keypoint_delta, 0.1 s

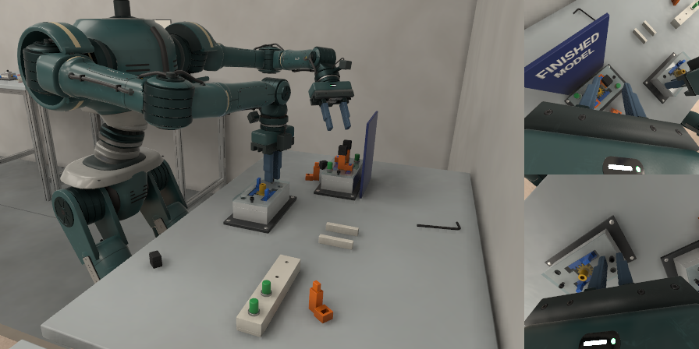R 28 367 969, -1 100 0, 65 1 76, 18. L 206 265 1086, 16 76 -62, -97 1 -25, 40. Base. Camera 438, 0 35 94, 100 -1 0

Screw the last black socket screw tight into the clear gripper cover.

R500500500515500492485500508 L500500500 B500500500
